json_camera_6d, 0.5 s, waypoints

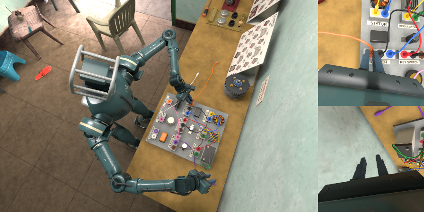R 265 369 943, 79 10 61, -52 -41 75, 27. L 212 -32 1240, 54 58 61, -56 79 -26, 10. Base. Camera 1231, -9 -36 -93
{"right": {"position": [0.265, 0.369, 0.943], "rotation": [-0.329, 0.906, 0.268, -0.524, -0.411, 0.746], "gripper": 0.027}, "left": {"position": [0.212, -0.032, 1.240], "rotation": [0.629, 0.198, -0.751, -0.556, 0.790, -0.257], "gripper": 0.010}, "base": [0.000, 0.000, 0.000]}

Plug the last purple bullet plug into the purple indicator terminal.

{"right": {"position": [0.304, 0.434, 1.048], "rotation": [-0.496, 0.531, 0.687, -0.185, -0.838, 0.513], "gripper": 0.027}, "left": {"position": [0.212, -0.032, 1.240], "rotation": [0.630, 0.198, -0.751, -0.556, 0.790, -0.258], "gripper": 0.000}, "base": [0.000, 0.000, 0.000]}
